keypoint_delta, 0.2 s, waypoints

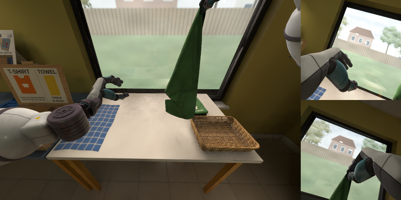R 195 -78 484, -19 59 79, 12 -78 61, 0, tips 21 48 154, 30 64 155, 7 62 154. L -140 237 437, 62 39 68, 49 49 -72, 55, tips 21 -20 153, 30 -96 154, 6 -96 154. Base. Head 0 35. Camera 581, 0 57 82, 100 0 0

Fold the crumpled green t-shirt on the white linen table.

R476499518507504500507505500t503530488i499480491m500492496 L503501497500501503490499507t500501500i500500500m500500500 B500500500
